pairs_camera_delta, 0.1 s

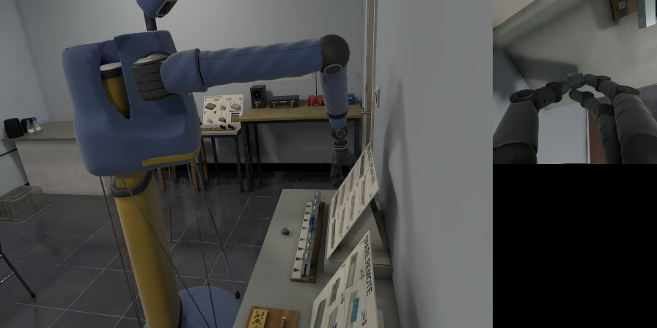R 458 99 1641, 22 92 33, -75 -6 66, 9, tips 0 -20 174, 15 24 178, -15 0 174. Base. Camera 798, -10 -92 -37

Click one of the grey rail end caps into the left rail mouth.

position x=-28 y=-2 z=+10 rotation rx=-5.8 ry=-18.8 rz=-5.7 grip=-9 thumb thumb_x=+0 thumb_y=+21 thumb_z=-10 index index_x=+0 index_y=-28 index_z=-11 middle middle_x=+0 middle_y=-6 middle_z=-3 | base forward=+0 left=+0 turn_left=+0.0
